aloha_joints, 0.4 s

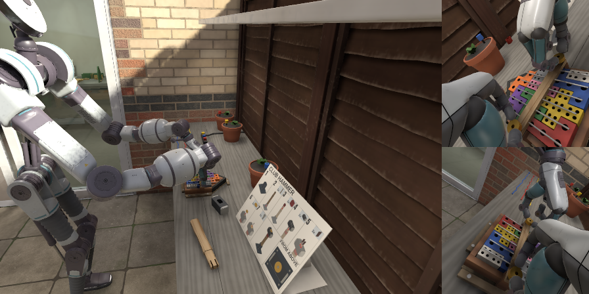R joints 50 23 -41 70 73 -77 -65, 715 -86 830, -1 -1 -100, 3 100 -1, 7, tips 24 37 133, 26 76 135, 9 54 87. L joints 33 18 -27 90 28 -68 -4, 718 88 827, 1 2 -100, -86 51 1, 8, tips 25 -37 133, 26 -77 135, 9 -54 87. Torso joints 562. Base. Camera 570 -1225 1571, 19 89 -42, 98 -20 2
[0.583, 0.312, -0.476, 1.575, 0.497, -1.187, -0.076, 0.07, 0.025, -0.037, 0.133, 0.026, -0.077, 0.135, 0.009, -0.054, 0.087, 0.866, 0.393, -0.709, 1.227, 1.281, -1.344, -1.133, 0.06, 0.024, 0.037, 0.133, 0.026, 0.076, 0.135, 0.009, 0.054, 0.087, 0.562, 0.000, 0.000, 0.000]

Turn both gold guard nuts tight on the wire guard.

[0.778, 0.365, -0.586, 1.308, 1.110, -1.300, -0.939, 0.00, 0.025, -0.041, 0.132, 0.027, -0.073, 0.134, 0.009, -0.055, 0.084, 0.648, 0.403, -0.567, 1.530, 0.757, -1.124, -0.259, 0.00, 0.025, 0.043, 0.131, 0.028, 0.071, 0.133, 0.009, 0.054, 0.082, 0.561, 0.000, 0.000, 0.000]
